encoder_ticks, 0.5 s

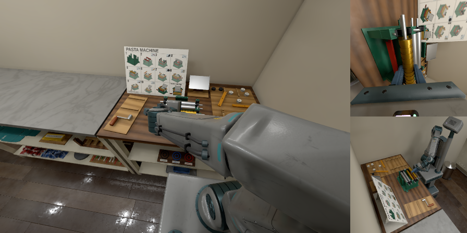R joints -16 -13 37 137 -57 46 7, 371 195 138, 75 -16 -64, 64 0 76, 27. Torso joints 389. Base. Camera 1 161 538, 65 9 -75, 14 -99 0
1866,1896,2471,3609,1397,2568,2130,27,389,0,0,2048

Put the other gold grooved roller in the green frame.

1876,1925,2496,3630,1346,2565,2201,0,389,0,0,2048
